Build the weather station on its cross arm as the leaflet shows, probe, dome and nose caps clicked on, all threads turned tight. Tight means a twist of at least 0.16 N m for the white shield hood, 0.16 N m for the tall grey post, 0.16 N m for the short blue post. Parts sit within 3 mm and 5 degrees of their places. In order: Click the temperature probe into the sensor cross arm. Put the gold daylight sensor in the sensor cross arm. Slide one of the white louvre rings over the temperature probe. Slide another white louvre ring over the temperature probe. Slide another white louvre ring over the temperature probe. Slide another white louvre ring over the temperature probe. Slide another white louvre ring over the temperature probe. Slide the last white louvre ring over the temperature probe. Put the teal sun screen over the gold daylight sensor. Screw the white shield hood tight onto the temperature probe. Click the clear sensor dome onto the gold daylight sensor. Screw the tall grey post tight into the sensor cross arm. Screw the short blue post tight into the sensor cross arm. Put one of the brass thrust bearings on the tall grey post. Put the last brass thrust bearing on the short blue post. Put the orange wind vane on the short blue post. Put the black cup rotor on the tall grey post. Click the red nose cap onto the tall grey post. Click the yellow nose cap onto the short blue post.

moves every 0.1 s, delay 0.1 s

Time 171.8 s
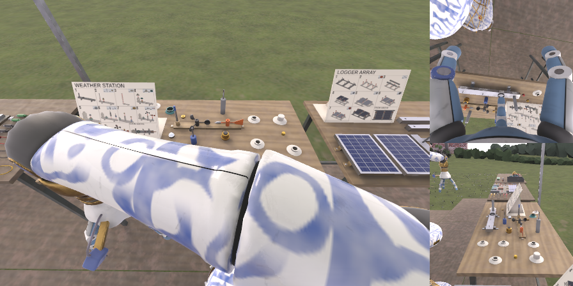C548 R451595282500600500407500536142t500418647i571541647m429541647e526530251 E521548

hold
R502500505t500506500i495497500m505497500
R504500514500499500500t500512500i490494500m510494500
R508501527500498500500t500511500i490494500m510494500
R514501540500497500500t500509499i491495499m509495499
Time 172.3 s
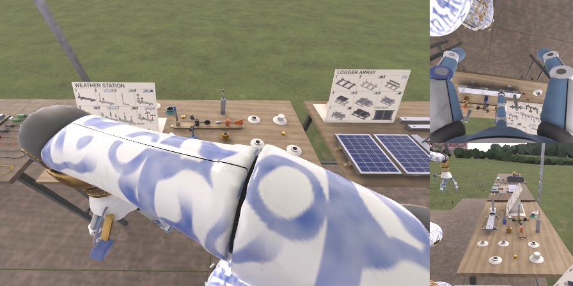C548 R453595288500600500406500534126t500429647i561535647m439535647e525530252 E521548

R519502547500496500500t500506500i491495500m509495500
R523504550500496500500t500505500i490495500m510495500
R527506549501496500500t500506500i490494500m510494500
R530506547501496500500t500507500i490494500m510494500
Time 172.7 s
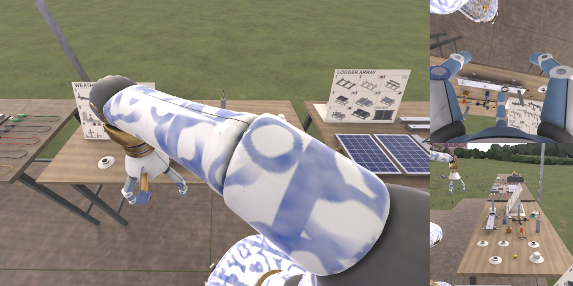C548 R463597309500600500404500528104t500437647i550529647m450529647e524531257 E521548

R533506545501496500500t500508500i490494500m510494500
R534507543501496500500t500508500i490494500m510494500
R537508541501497499500t500508500i490494500m510494500
R539508539500497499500t500508500i490494500m510494500
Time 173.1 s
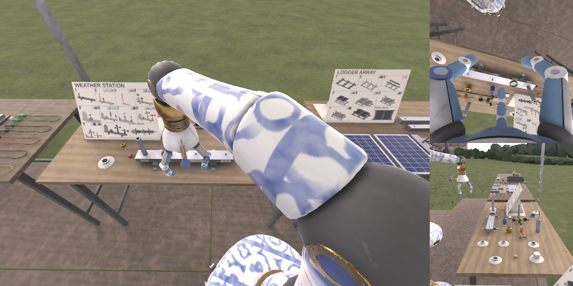C548 R478600328500600500403500523079t500447647i538522647m462522647e524532263 E521548

R542508536500496500500t500508500i489494500m511494500e499503511
R544509533501496500500t500511500i489494500m511494500
R545508530501496499500t500512500i489494500m511494500
R547508529501497499500t500512500i494496500m506496500
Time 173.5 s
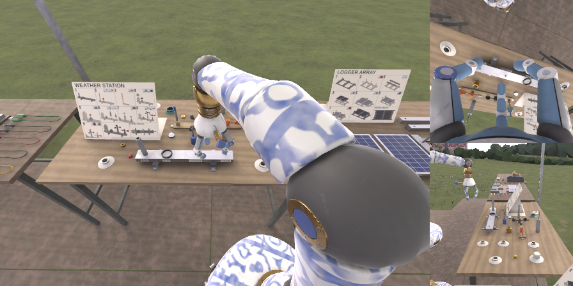C548 R496604343500600500401500516051t500459647i526515647m474515647e524533268 E521548

R549509526501497500500t500512500i495497500m505497500
R550508523500496500500t500513500i496498500m504498500
R551507520500496499500t500505498i492496497m508496497
R552507518501497499500t500519492i475485486m525485486
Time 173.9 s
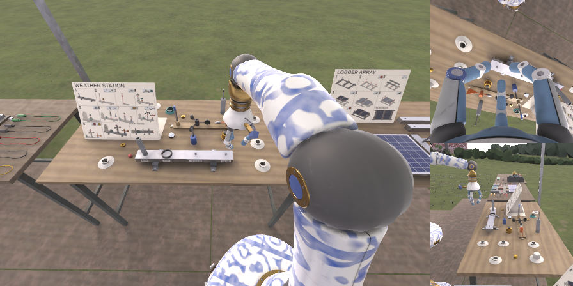C548 R518607354499600499401500511032t500473646i519512646m481512646e527534275 E521548

R554506514501497499500t500504500i501500500m499500500
R555506512500496500500t500510497i491494495m509494495
R555505509500496500500t500494504i512508506m488507506e509504513
R555505506500497499500
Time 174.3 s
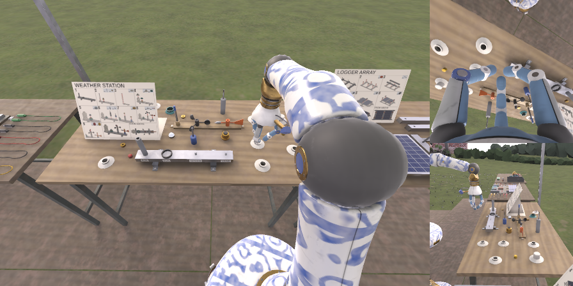C548 R542610359499600499400499506011t500483644i510506642m490505642e531536281 E521548

R554503502501497499500
R554503500501497499500t500498501
R546502498500497499500
R533501497i501500500m499501500
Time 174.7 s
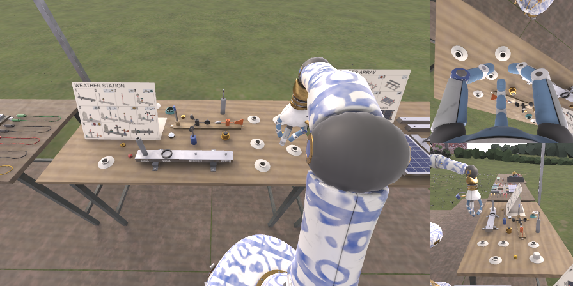C548 R564611360500600500400500501029t500477647i519512646m481511646e537538285 E521548

R521500498500499500500
R513499498500499500500
R508500499
hold
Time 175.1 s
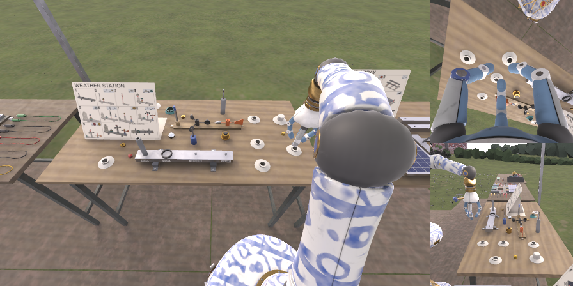C548 R571612359500600500400500500030t500477647i520511646m480511646e540538286 E521548

hold
hold
R500497500
R500490500e497491500
R500482500e497482500
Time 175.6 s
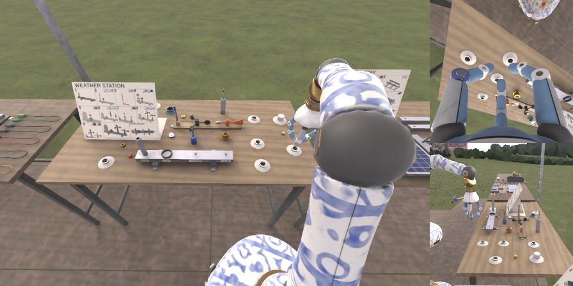C548 R571611359500600500400500500030t500477647i520511646m480511646e540537286 E521548

R499476500e499478500
R500475500e500479499
R500477500e500479499
R500481500e500479500
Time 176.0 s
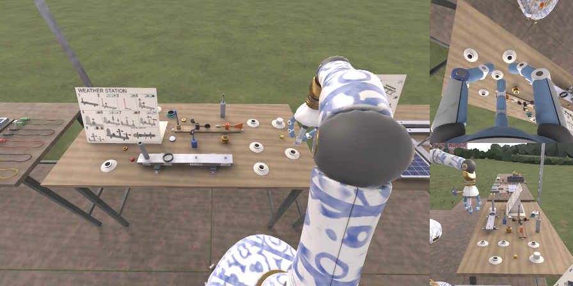C548 R571610359500600500400500500030t500477647i520511646m480511646e539537286 E521548

R500488500e499482501
Re499492500
hold
hold
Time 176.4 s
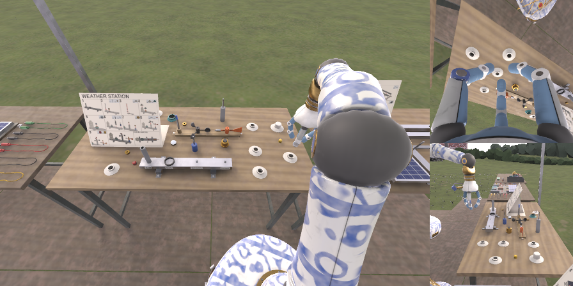C548 R571612359500600500400500500030t500477647i520511646m480511646e539539286 E521548

hold
hold
B501501501
B505503506
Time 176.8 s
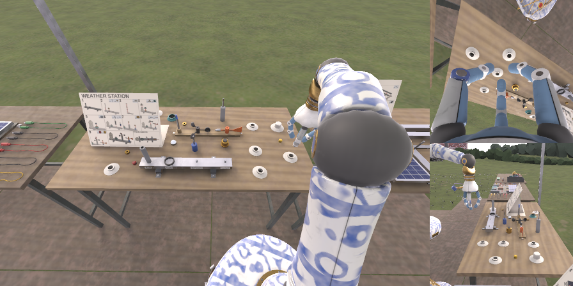C548 R571611359500600500400500500030t500477647i520511646m480511646e539538286 E521548

B510506514
B516509522
B522513529
B526516536
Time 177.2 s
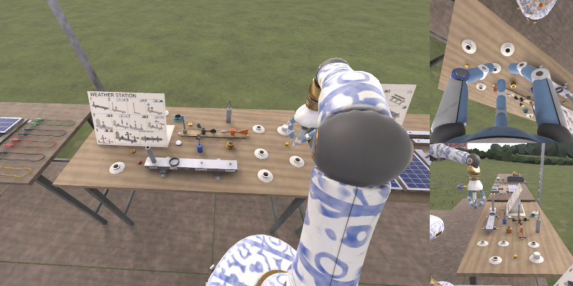C548 R571611359500600500400500500030t500477647i520511646m480511646e539538286 E521548

B530519542
B534522547
B537524551
B540525554
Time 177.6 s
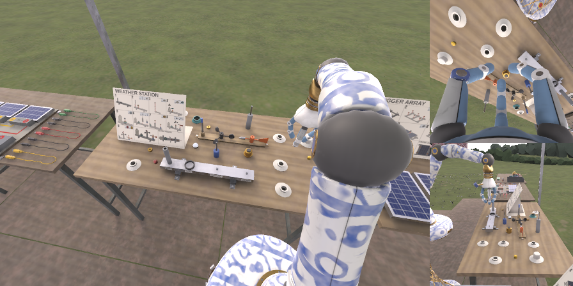C548 R571611359500600500400500500030t500477647i520511646m480511646e539538286 E521548

B542527557
B542528559
B542528559
B542527558
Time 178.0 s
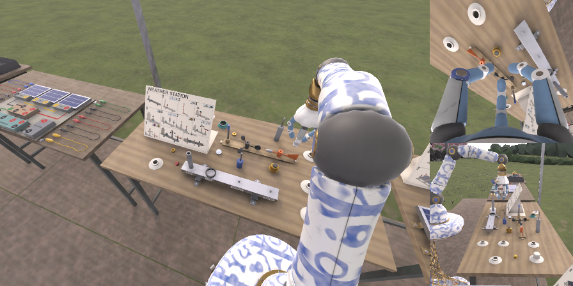C548 R571611359500600500400500500030t500477647i520511646m480511646e539538286 E521548

B541526556
B539525553
B536523550
B532520545
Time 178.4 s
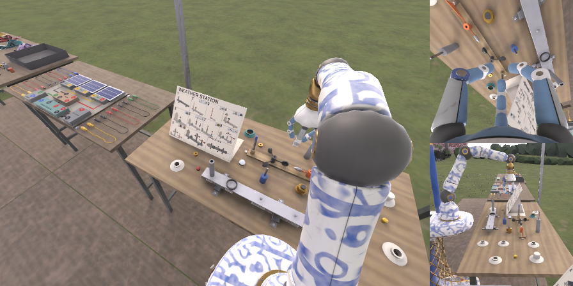C548 R571611359500600500400500500030t500477647i520511646m480511646e539538286 E521548

B528518539
B524515533
B519512526
B514508519
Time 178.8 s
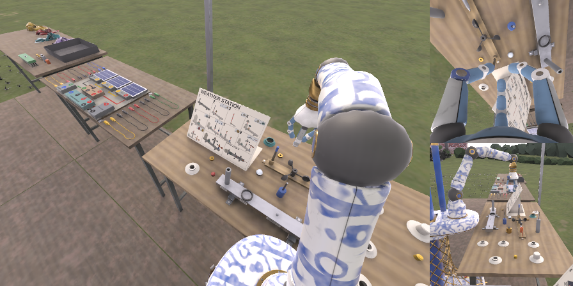C548 R571611359500600500400500500030t500477647i520511646m480511646e539538286 E521548

B509505511
hold
hold
hold
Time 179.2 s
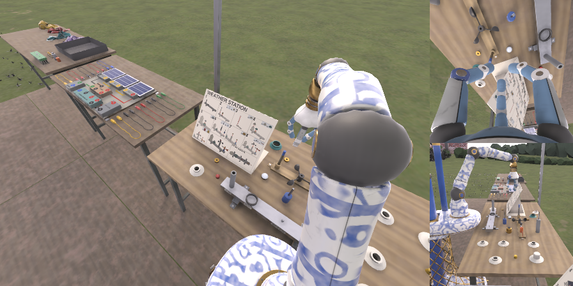C548 R571611359500600500400500500030t500477647i520511646m480511646e539538286 E521548

hold
hold
E496500
E476502
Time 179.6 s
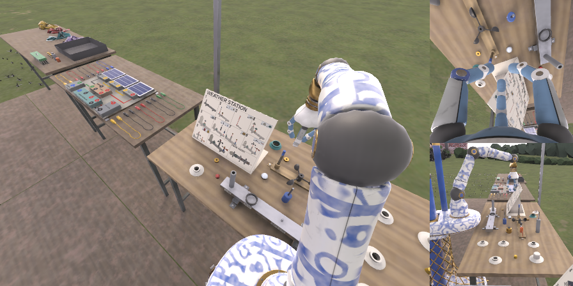C548 R571611360500600500400500499030t500477647i520511646m480511646e539538286 E521548

E446504
E414506
E394507
E393507
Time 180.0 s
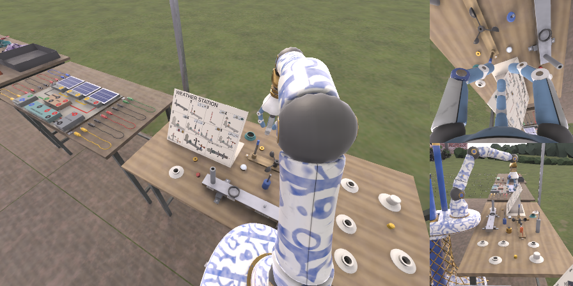C549 R529611377500600500405500470030t500477647i520511646m480511646e521538297 E504549

E411506
E444503
hold
hold
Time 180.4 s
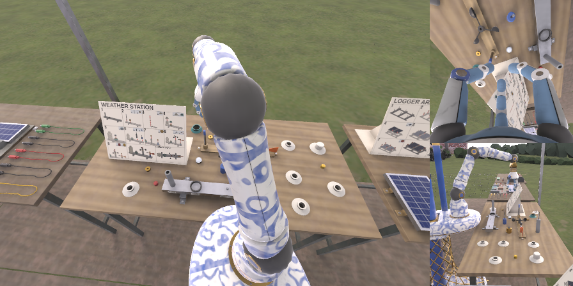C550 R484611380500600500418500442030t500477647i520511646m480511646e500538302 E486550

hold
hold
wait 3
R500503501
R499509505500500498500e500503507
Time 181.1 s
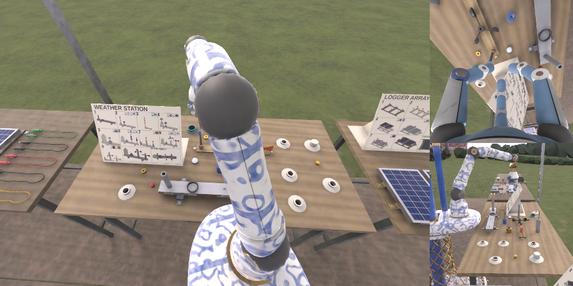C550 R482611380500600500419500441030t500477647i520511646m480511646e499538302 E486550

R498518509499500496500e500507514
R497527513499499496500e501510521
R495533516499499497500e504512526
R494536517e508514529
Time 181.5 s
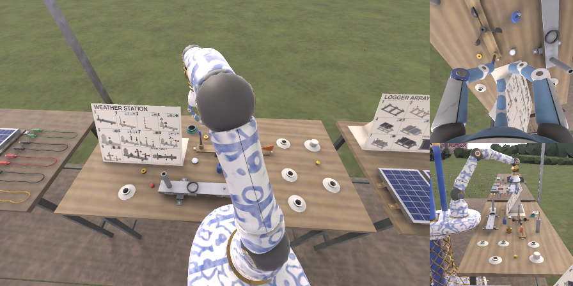C550 R481622386506600498420504441030t500477647i520511646m480511646e499542311 E486550

R493535517e513515529
R492531516501500502500e516515527
R492525515501500504500e517513523
R493518513501500505500e516510518
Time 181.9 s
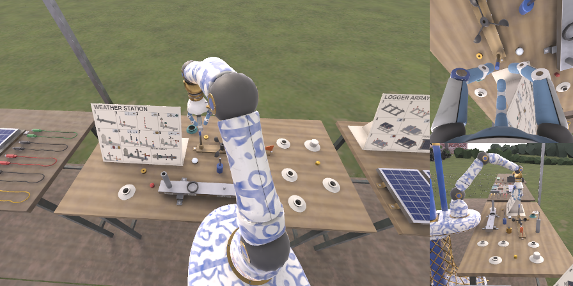C550 R477635393504600499420502441030t500477647i520511646m480511646e505549323 E486550

R495512509502500504500e513507512
R497505505501501503500e508503506
R499501501e503501502
R500500500
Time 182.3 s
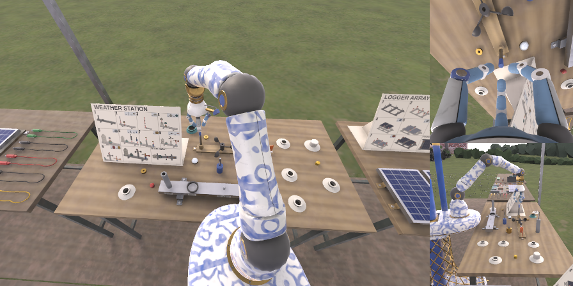C550 R475639396500600499419500441030t500477647i520511646m480511646e509551327 E486550

hold
hold
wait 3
R500506500
R500512500501500500500
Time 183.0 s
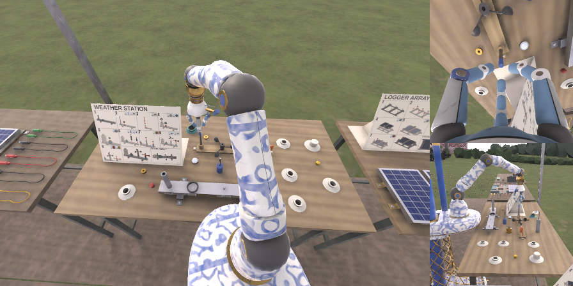C550 R475640396500600500419500441030t500477647i520511646m480511646e509551327 E486550

R500517500
R500519500
R500517500
R500512500
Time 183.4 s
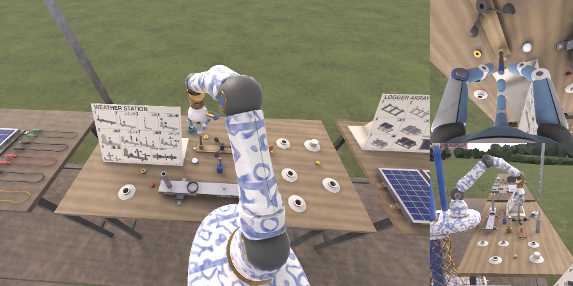C550 R475647396500600500419500441030t500477647i520511646m480511646e508553329 E486550

hold
R500501499
hold
R500500500
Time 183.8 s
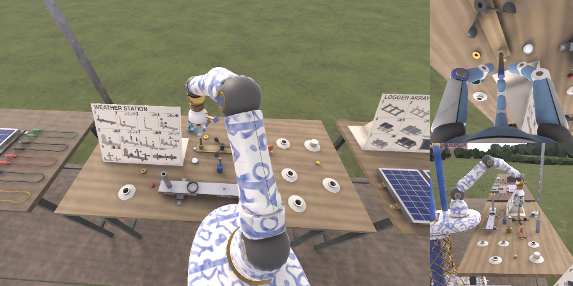C550 R475649396500600501419500441030t500477647i520511646m480511646e508553329 E486550

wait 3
Rt500505500i496498500m504498500
hold
Rt500505500i496498500m504498500
Rt500505500i496498500m504498500
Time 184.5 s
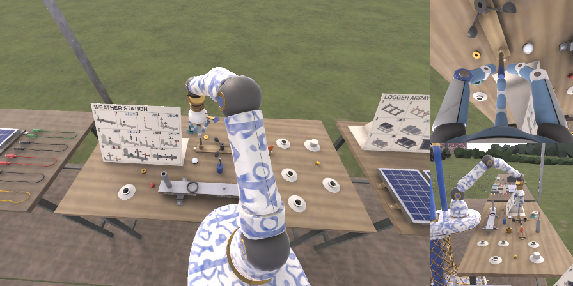C550 R475649396500600500419500441022t500482647i516510646m484510646e508553329 E486550

Rt500505500i496498500m504498500
Rt500505500i496497500m504498500
Rt500505500i496497500m504497500
Rt500505500i496497500m504497500
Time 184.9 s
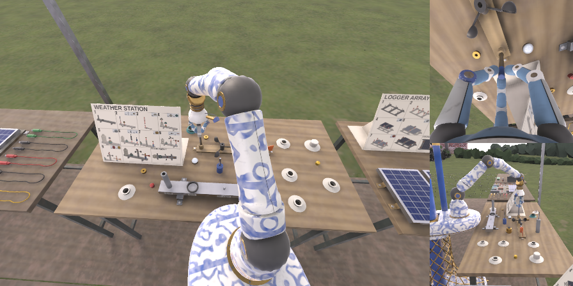C550 R475649396500600500419500441011t500488647i512507647m488507647e508553329 E486550

Rt500505500i496498500m504497500
Rt500503498i496498498m504498498
Rt500508495i490494493m510494493
Rt500512492i484491489m516491489
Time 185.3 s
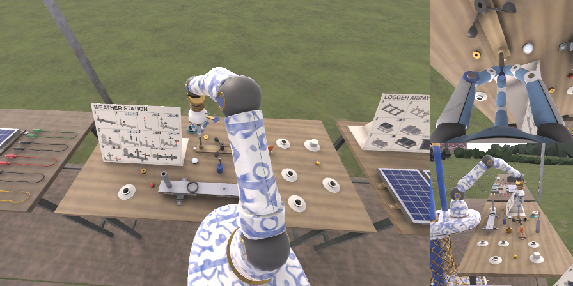C550 R475649396500600500419500441008t500489647i511506647m489506647e508553329 E486550

R500494500t500513493
R500483500
R499470497500499500500t500511494
R497460493500498500500
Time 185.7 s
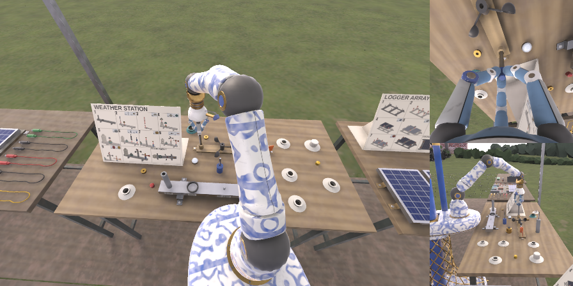C550 R475642395500600501419500441006t500490646i510506646m490506646e509551327 E486550

R491458484500496500500
R485464472499493499500
R480471463499491499500
R478476459499490500500
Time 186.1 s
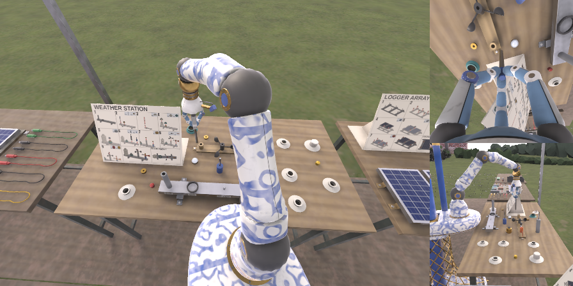C550 R469626384500600501425501433006t500490646i510506646m490506646e509543317 E486550

R477480457499489500500
R477482457499489500500
R476484456499489500500
R476485456499489500500
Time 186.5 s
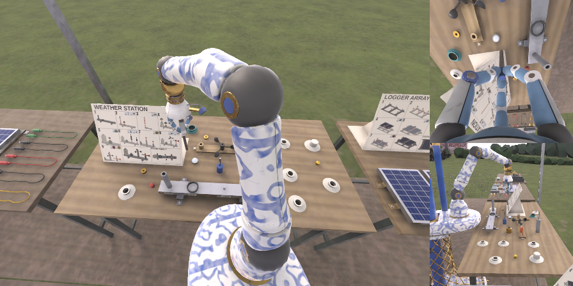C550 R460618365501600500437501422006t500490646i510506646m490506646e509536305 E486550

R476485456499489500500
R476486455499489500500
R477487456499489500500
R479488459499490500500
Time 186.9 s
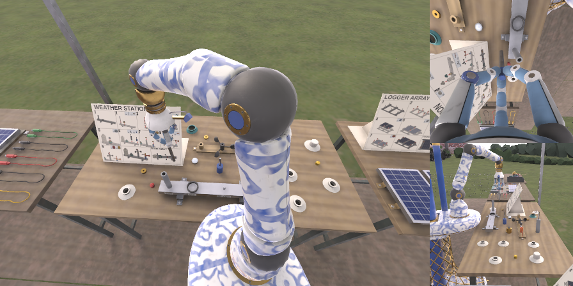C550 R449612346501600500451501413006t500490646i510506646m490506646e509532295 E486550

R482490467499492500500
R488493477499494500500
R493496488500496501500
R497498495
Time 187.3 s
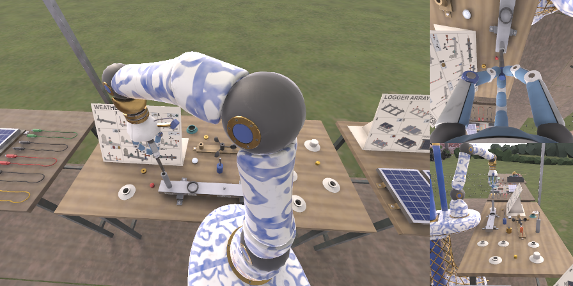C550 R444609335501600500460501408006t500490646i510506646m490506646e509531290 E486550

R500499499499500500500
hold
hold
R500500500
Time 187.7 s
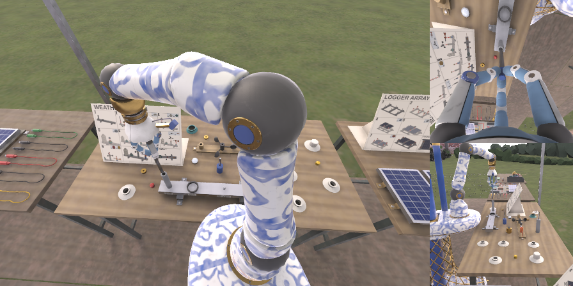C550 R444609334501600500460500408006t500490646i510506646m490506646e509531291 E486550

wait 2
R501503501
R502507502500500501500
R503507502
R503505501499500501500
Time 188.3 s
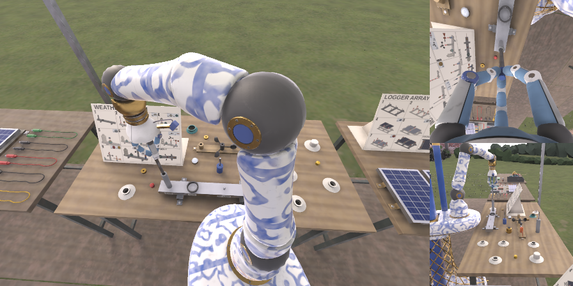C550 R444611335500600499460499408006t500490646i510506646m490506646e509531291 E486550

R501503501
hold
hold
hold
